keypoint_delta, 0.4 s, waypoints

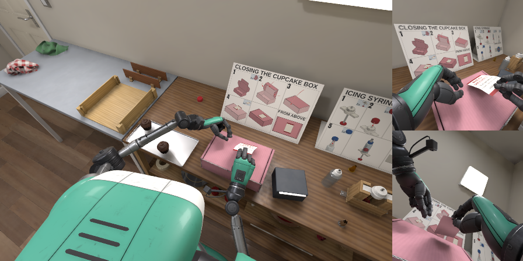R 135 744 453, 29 35 89, 17 -94 31, 0, tips 14 42 124, 23 50 126, 6 53 124, -10 43 56, -22 42 50. L 86 767 550, 56 73 -39, -67 13 -73, 4, tips 15 -37 124, 23 -56 125, 6 -56 125, -10 -40 66, -22 -39 60. Base. Camera 913, -5 79 61, 100 7 0

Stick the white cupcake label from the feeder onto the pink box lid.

R500522496491493506496493503t505518492i497490496m499492496r500500500l500500500 L522504484498502496504500503t500501500i500500501m500500500r500499500l500500500 B500500500
